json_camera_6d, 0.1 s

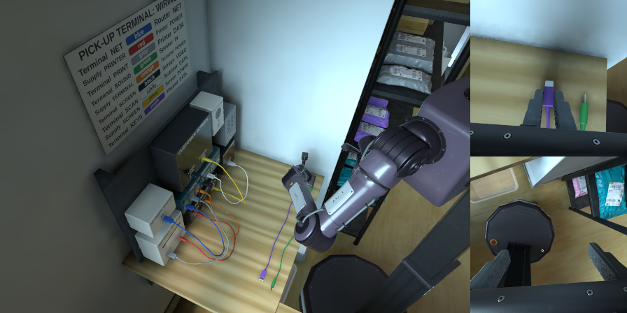R 507 91 1290, 13 60 79, 61 -67 41, 110. L 290 106 1395, 20 17 97, 94 26 -24, 15. Base. Camera 1110, 0 -69 -73
{"right": {"position": [0.507, 0.091, 1.290], "rotation": [-0.779, -0.431, 0.456, 0.614, -0.673, 0.413], "gripper": 0.110}, "left": {"position": [0.290, 0.106, 1.395], "rotation": [0.290, -0.951, 0.106, 0.936, 0.259, -0.237], "gripper": 0.015}, "base": [0.000, 0.000, 0.000]}

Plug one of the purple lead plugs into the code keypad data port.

{"right": {"position": [0.507, 0.091, 1.290], "rotation": [-0.779, -0.431, 0.456, 0.614, -0.673, 0.413], "gripper": 0.110}, "left": {"position": [0.276, 0.087, 1.381], "rotation": [0.221, -0.968, 0.122, 0.963, 0.197, -0.181], "gripper": 0.000}, "base": [0.000, 0.000, 0.000]}
